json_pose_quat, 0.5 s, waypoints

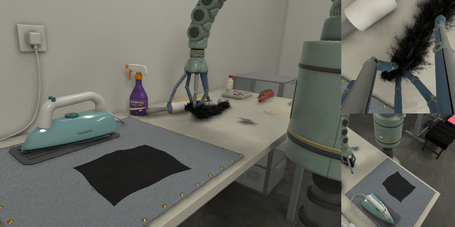R 523 17 64, 1 0 -100, -97 25 -1, 4, tips 0 -8 193, 115 -37 184, 5 7 192, -5 7 192, -103 -33 189. Camera -73 854 324, 63 -73 -28, -75 -66 3
{"arm": {"position": [0.523, 0.017, 0.064], "rotation": [0.003, -0.614, 0.790, -0.004], "gripper": 0.004, "thumb": [0.000, -0.008, 0.193], "index": [0.115, -0.037, 0.184], "middle": [0.005, 0.007, 0.192], "ring": [-0.005, 0.007, 0.192], "little": [-0.103, -0.033, 0.189]}}

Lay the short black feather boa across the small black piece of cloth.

{"arm": {"position": [0.492, 0.128, 0.234], "rotation": [0.047, -0.662, 0.748, -0.011], "gripper": 0.050, "thumb": [0.000, 0.036, 0.166], "index": [0.119, -0.039, 0.182], "middle": [-0.017, -0.023, 0.172], "ring": [0.017, -0.024, 0.172], "little": [-0.102, -0.033, 0.189]}}
